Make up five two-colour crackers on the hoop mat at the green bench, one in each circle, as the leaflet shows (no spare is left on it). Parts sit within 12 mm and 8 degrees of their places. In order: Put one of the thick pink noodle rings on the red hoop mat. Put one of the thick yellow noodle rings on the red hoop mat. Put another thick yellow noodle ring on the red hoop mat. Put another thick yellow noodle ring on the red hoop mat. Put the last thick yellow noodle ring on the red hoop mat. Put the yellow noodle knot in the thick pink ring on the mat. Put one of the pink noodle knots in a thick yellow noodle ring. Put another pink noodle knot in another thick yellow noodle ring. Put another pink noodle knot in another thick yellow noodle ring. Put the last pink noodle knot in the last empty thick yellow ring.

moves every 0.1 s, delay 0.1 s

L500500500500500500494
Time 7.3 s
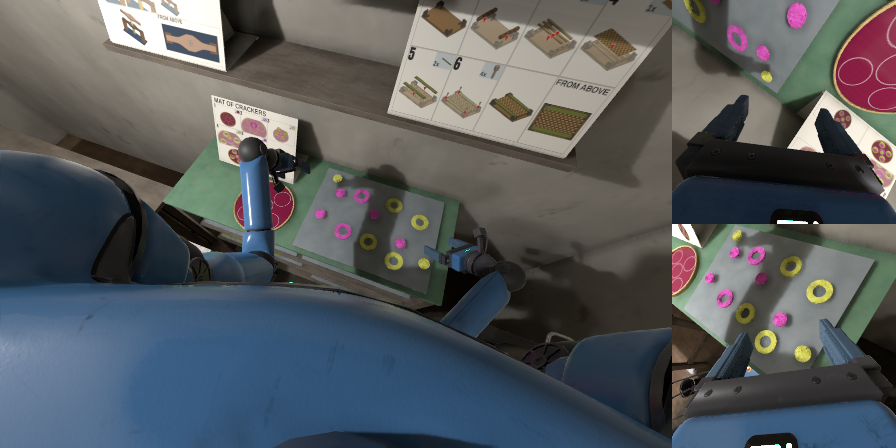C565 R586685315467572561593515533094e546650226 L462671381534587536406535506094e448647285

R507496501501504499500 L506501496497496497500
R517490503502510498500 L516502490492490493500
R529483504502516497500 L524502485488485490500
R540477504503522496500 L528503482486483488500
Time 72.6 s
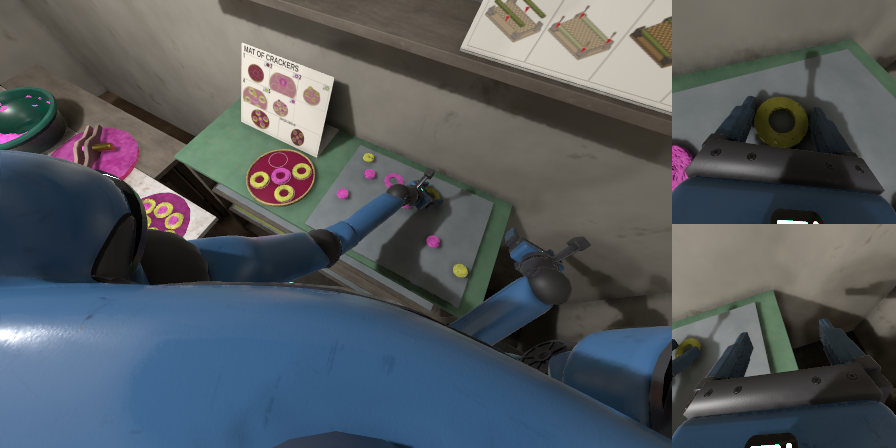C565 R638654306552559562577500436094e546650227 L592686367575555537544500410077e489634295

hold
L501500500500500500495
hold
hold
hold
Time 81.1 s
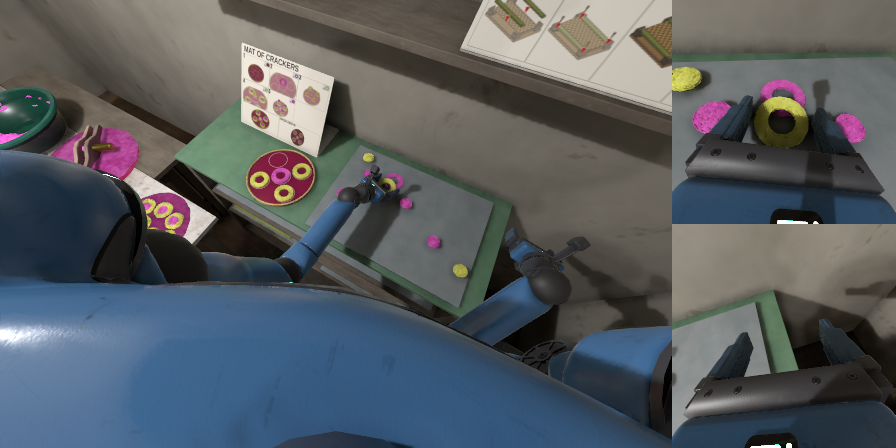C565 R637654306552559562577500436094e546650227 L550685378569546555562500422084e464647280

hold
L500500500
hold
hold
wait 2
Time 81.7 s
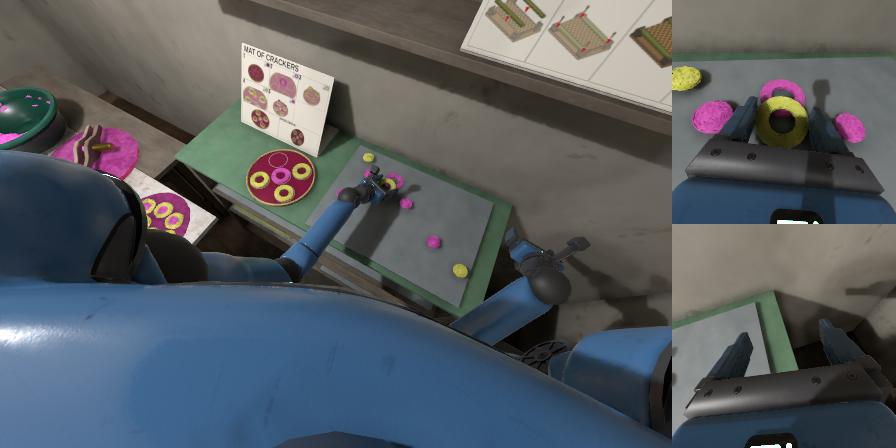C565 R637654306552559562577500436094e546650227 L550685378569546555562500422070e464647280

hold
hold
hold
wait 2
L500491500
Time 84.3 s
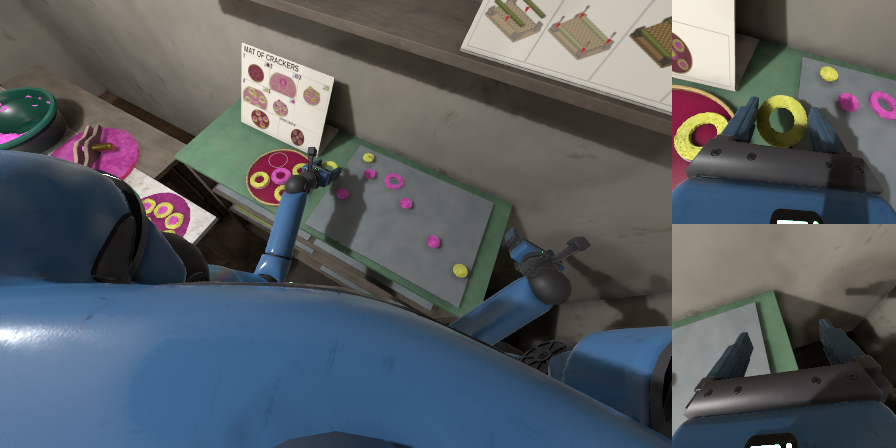C565 R637654306552559562577500436094e546650227 L486676394536553577591499458068e451650270

L438501515498486501500
L438502514498486502500
L442505513498486502500
L449507512498488501500
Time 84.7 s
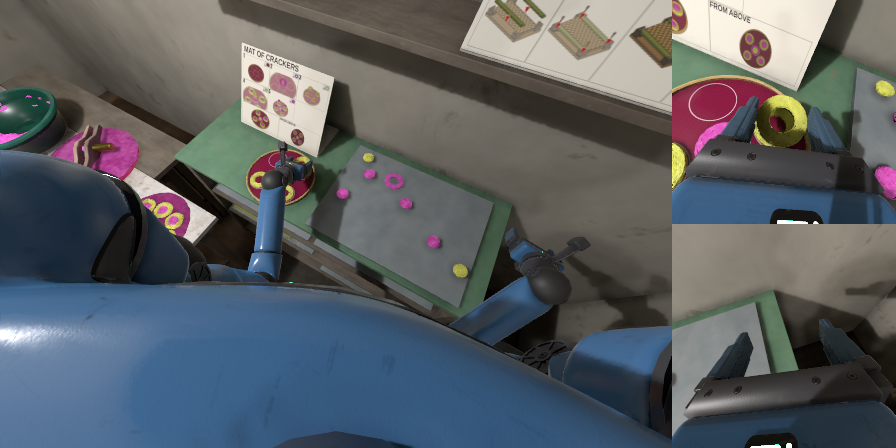C565 R637654306552559562577500436094e546650227 L459677400519556581598499478068e449650273

L460507509499491501500
L472506506499493501500
L486504503
L496501501
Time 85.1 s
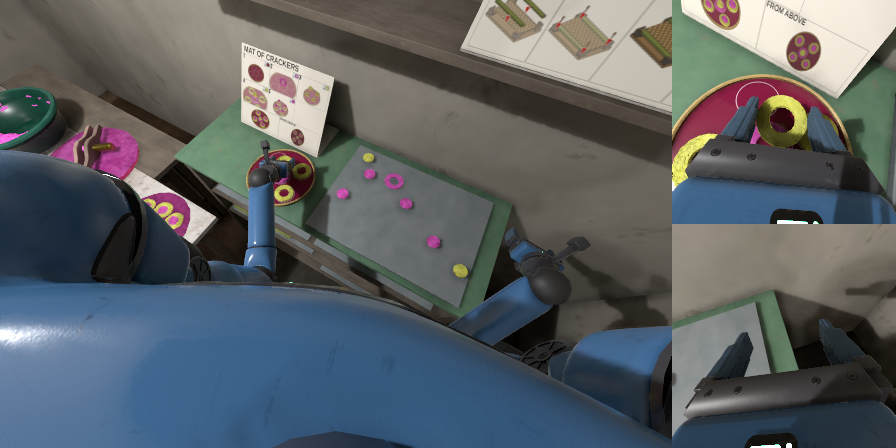C565 R638654306552559562577500436094e546650227 L447680403510557581599500488068e448649275

hold
hold
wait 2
L495501508
L489502517
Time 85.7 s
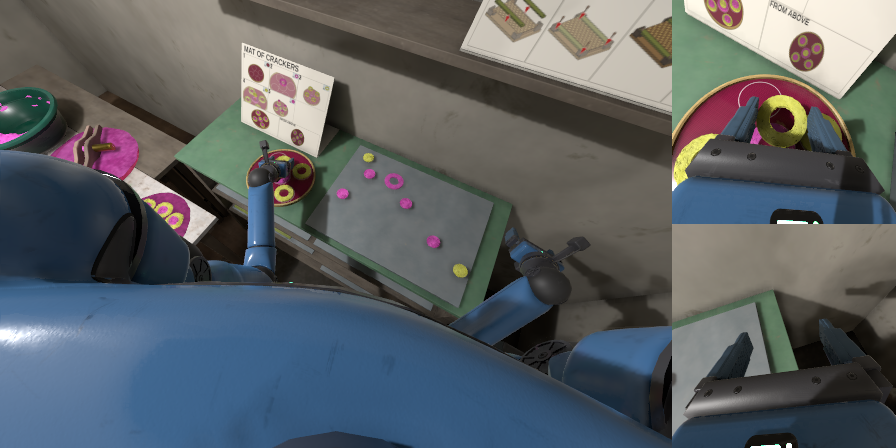C565 R637654306552559562577500436094e546650227 L446680403510557581599500488068e448649277

L484503524
L482505526
L486508521
L491510513
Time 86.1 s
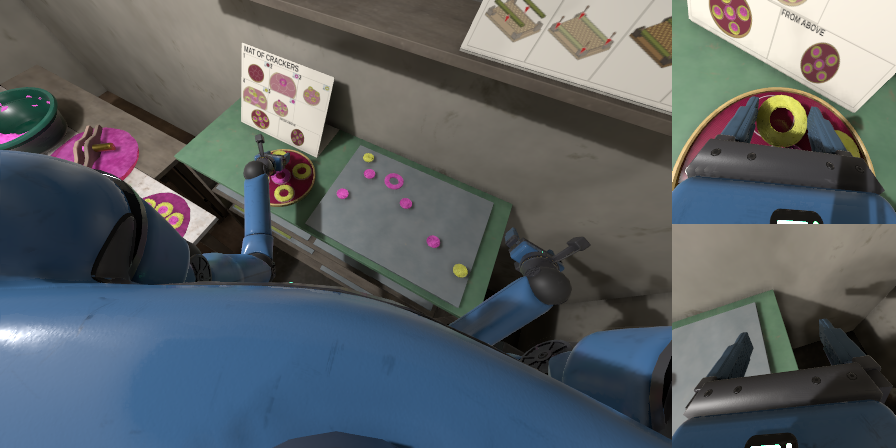C565 R637654306552559562577500436094e546650227 L440682413510557581599500488068e445646287

L496511505
L499510500
L500508499
L500505500500499500512
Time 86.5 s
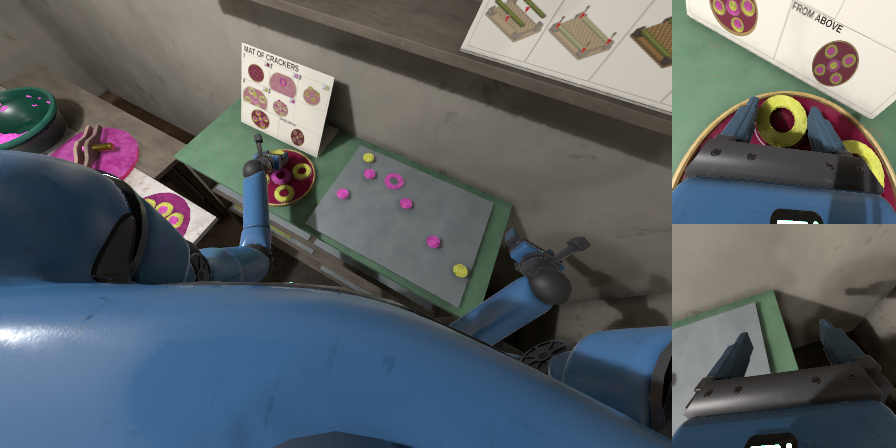C565 R637654306552559562577500436094e546650227 L438687416510557581599500488068e445646289

hold
L500501500
hold
hold
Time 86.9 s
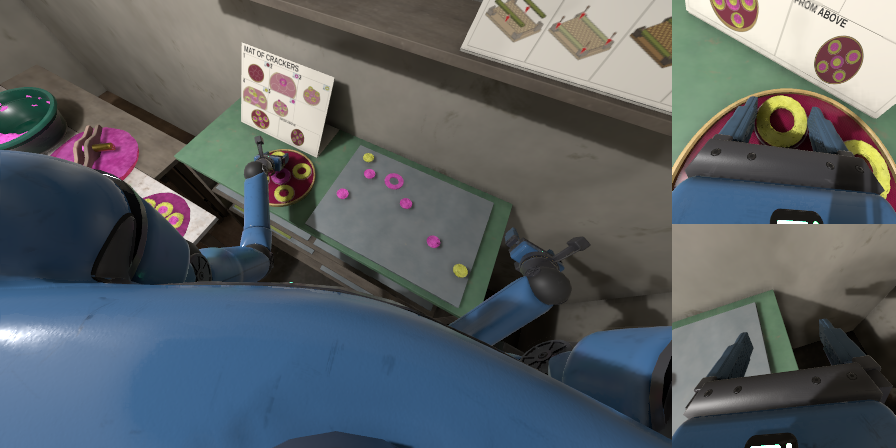C565 R637654306552559562577500436094e546650227 L438688416509557581599500489080e445646289

hold
hold
hold
L501490500
L503479499500501500473
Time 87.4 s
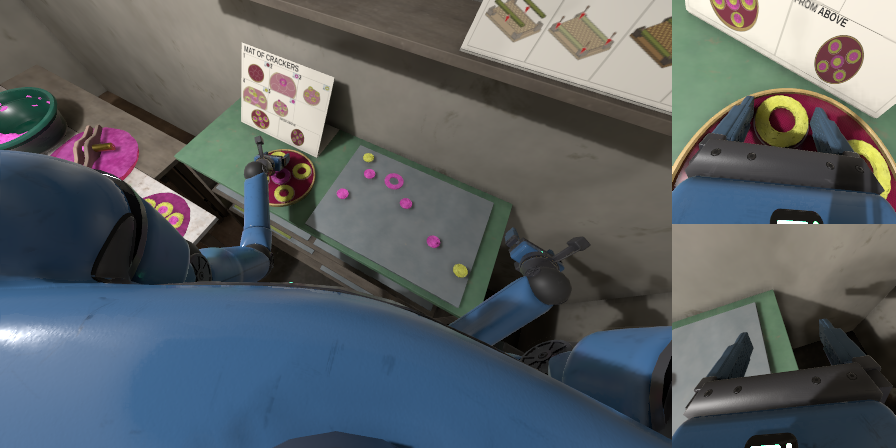C565 R638654306552559562577500436094e546650227 L438686416509557581599500489080e445646289

L516474497500504500500
L532475494500507500500
L547483491501509500500
L558492489501511500500
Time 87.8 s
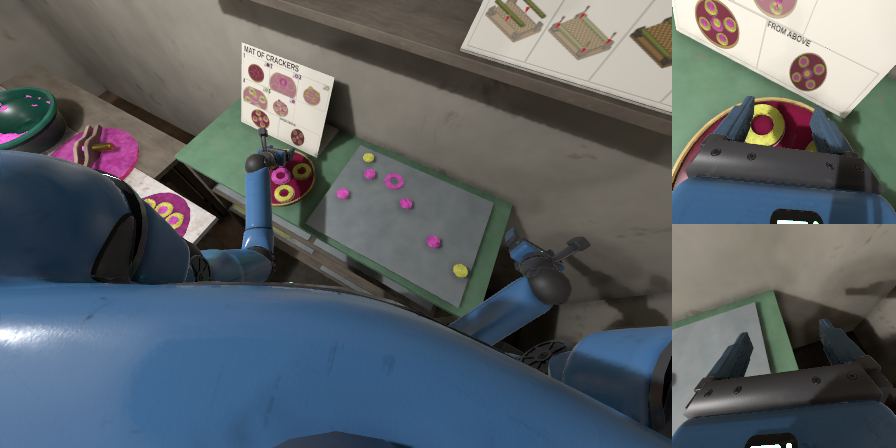C565 R638654306552559562577500436094e546650227 L451676413517557581598500480064e447647286

L562498489500511500500
L562501490500511499500
L562502492501511499500
L562502495501511500500
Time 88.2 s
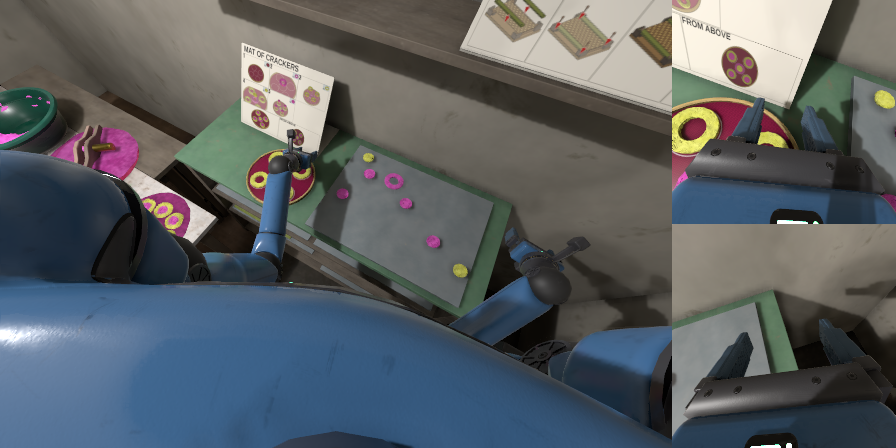C565 R637654306552559562577500436094e546650227 L479676409530556577593500464053e452647284

L563501498501511500500
L563501501500511499500
L563502504500511499500
L562502506500511499500
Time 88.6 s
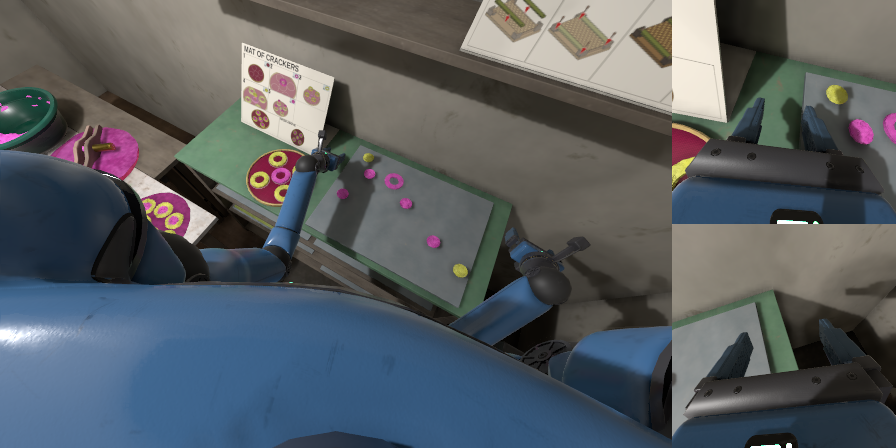C565 R637654306552559562577500436094e546650227 L507677409542556571586500449053e459645291

L558501506501510499500
L551501505501509500500
L539501504500507500500
L527500503500505500500
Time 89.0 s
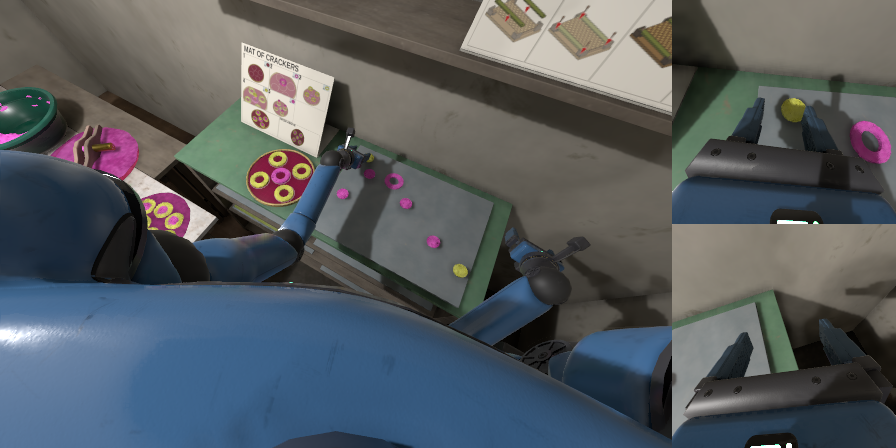C565 R637655306552559562577500436094e546650227 L529678411552555566579500438053e467640300

L514500501
L504499501
hold
hold
hold
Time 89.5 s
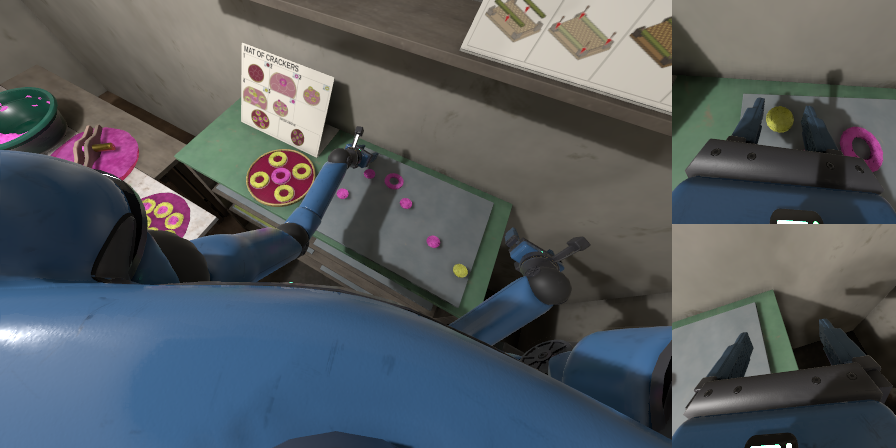C565 R638654306552559562577500436094e546650227 L533678412553555565577500436053e469639302

hold
L503505504
L506510508
L505513506
L502514502500500500488
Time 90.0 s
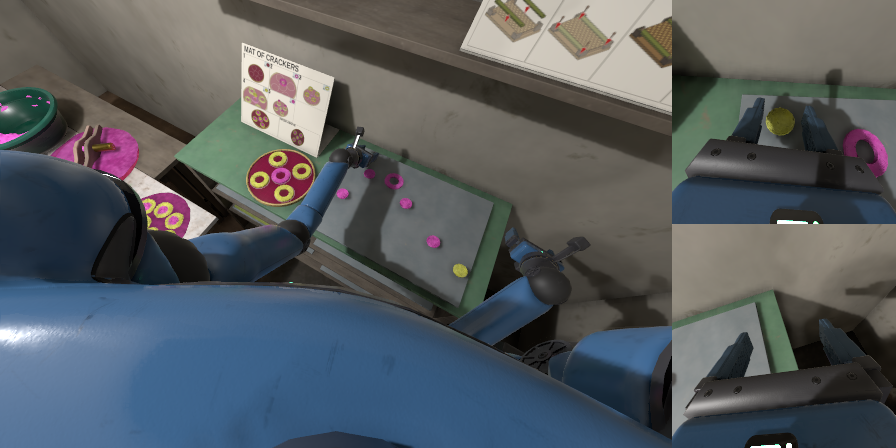C565 R637654306552559562577500436094e546650227 L535681414553555565577500436053e470636305

L500509500
L500504500
hold
hold
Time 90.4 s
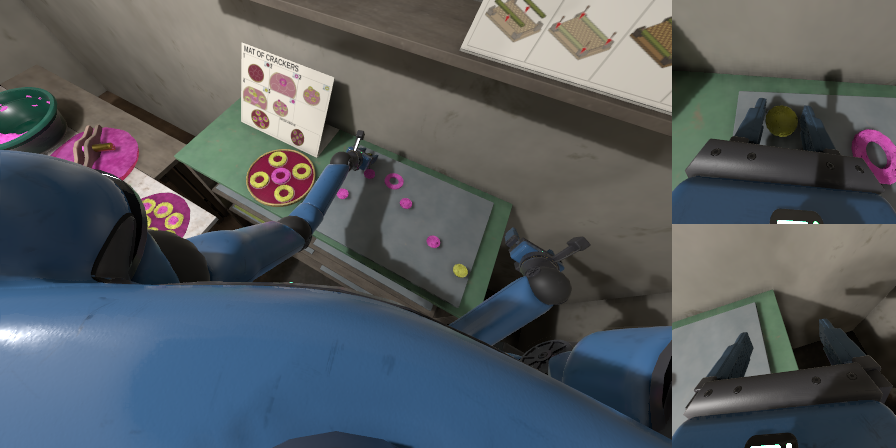C565 R637654306552559562577500436094e546650227 L535684414553555565577500436044e471636305

hold
hold
hold
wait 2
L499492499
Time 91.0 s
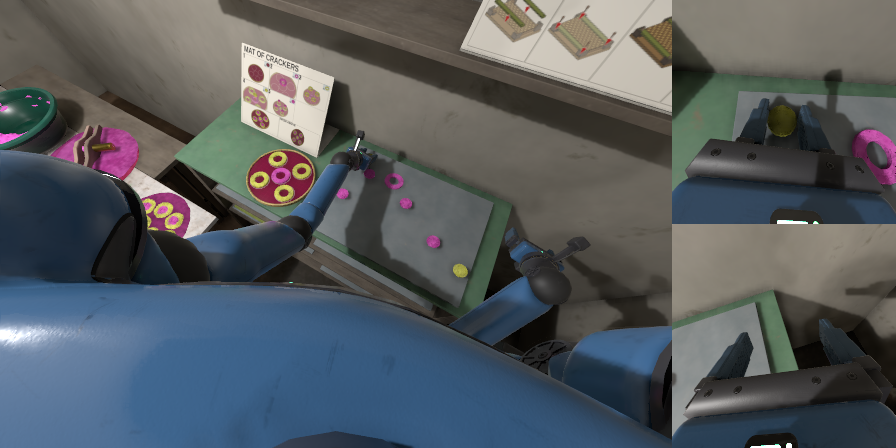C565 R637654306552559562577500436094e546650227 L535684414553555565577500436042e471636305

L498484499
L495480499
L492481498
L494488499
